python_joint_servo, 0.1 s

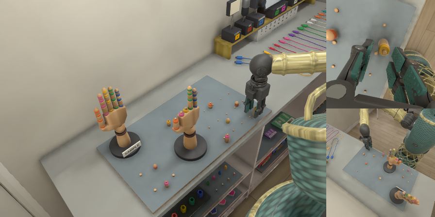R joints 152 71 32 126 -75 -83 -52, 547 -400 58, -1 0 -100, -99 -11 1, 36. Torso joints 427. Camera 26 308 892, 64 -33 -69, -54 -83 -11
arm.servo_j([2.650, 1.248, 0.561, 2.201, -1.309, -1.449, -0.908])
arm.gripper.move(0.036)
torso.move(0.427)

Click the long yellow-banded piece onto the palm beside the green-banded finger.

arm.servo_j([2.624, 1.254, 0.558, 2.208, -1.334, -1.430, -0.901])
arm.gripper.move(0.000)
